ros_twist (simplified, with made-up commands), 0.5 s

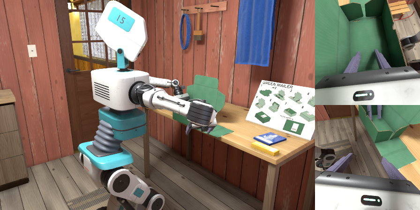R 401 -242 794, 39 61 -69, 85 -53 1, 116. L 583 12 779, -3 -59 -81, -100 5 0, 55. Base. Camera -591 -1115 1357, 60 75 -29, 78 -63 -1

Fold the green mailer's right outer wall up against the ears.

right_twist: {linear: {x: 0.047, y: 0.082, z: -0.095}, angular: {x: 0.07, y: -0.04, z: -0.27}}
right_gripper: {position: 0.116}
left_twist: {linear: {x: 0.000, y: 0.000, z: 0.000}, angular: {x: 0.00, y: 0.00, z: 0.00}}
left_gripper: {position: 0.055}
cmd_vel: {linear: {x: 0.000, y: 0.000}, angular: {z: 0.000}}
